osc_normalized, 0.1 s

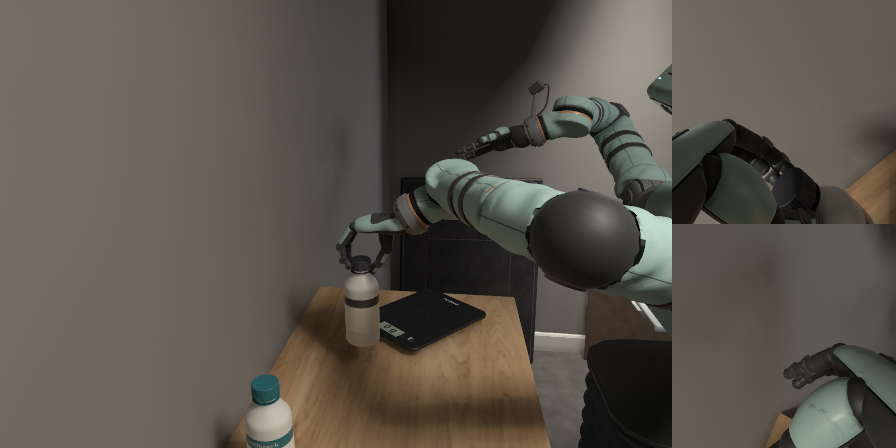R 404 -252 1285, 85 50 -16, 40 -81 -42, 81, tips 13 -10 103, 18 89 104, 3 90 105. L 585 72 1147, 31 -10 -94, -95 -3 -31, 27, tips 12 -17 104, 18 -57 105, 3 -56 105. Camera 439 844 1464, 22 -93 -30, -97 -22 -4

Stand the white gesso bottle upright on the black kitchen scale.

[0.000, 0.000, 0.000, 0.000, 0.000, 0.000, -1.00, 0.000, 0.000, 0.000, 0.000, 0.000, 0.000, 0.000, 0.000, 0.000, -0.066, -0.134, 0.010, 0.002, 0.002, -0.069, 0.71, 0.000, 0.000, 0.000, 0.000, 0.000, 0.000, 0.000, 0.000, 0.000]
